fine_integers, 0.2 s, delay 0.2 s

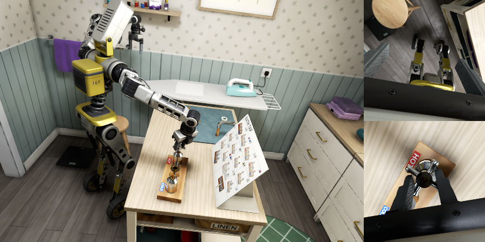R 39 -652 137, 5 29 -96, 99 -17 0, 35. L 378 143 358, 0 0 -100, 0 -100 0, 110. Base. Camera -662 -1216 852, 66 53 -53, 68 -73 11
3938,-65226,13656,-22434,-18906,-3332,3476,37775,14285,35781,31412,5,6,11000,0,0,0

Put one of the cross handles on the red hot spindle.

3936,-65272,11962,-22426,-18911,-3334,2547,37773,14292,35781,31411,6,7,11000,1,5,-2
